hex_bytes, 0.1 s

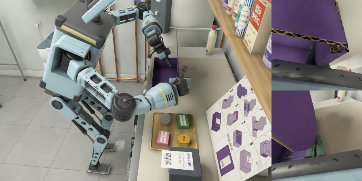R 227 706 1019, 13 38 91, 99 -5 -12, 3. L 210 744 1240, 53 84 -6, 14 -2 99, 10. Base. Camera 1631, -2 61 79, 100 3 0

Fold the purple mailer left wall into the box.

800800800800800800FF0800800800800800800EB7800800800
